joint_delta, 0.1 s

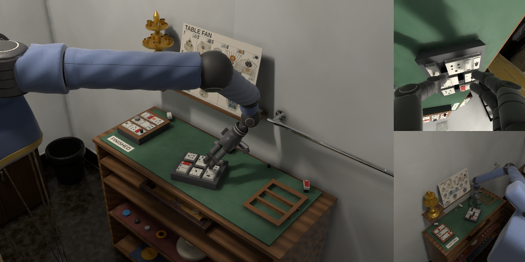R joints 88 45 -128 71 -54 43 -67, 746 -423 100, -30 45 -84, -95 -17 25, 52, tips 0 -39 177, 15 36 178, -15 35 178. Torso joints 914. Base. Camera -388 -1335 1238, 62 55 -56, 66 -75 -1

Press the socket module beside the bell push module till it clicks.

R556503469617481316522498t500502500i500500499m500500500 B500500500
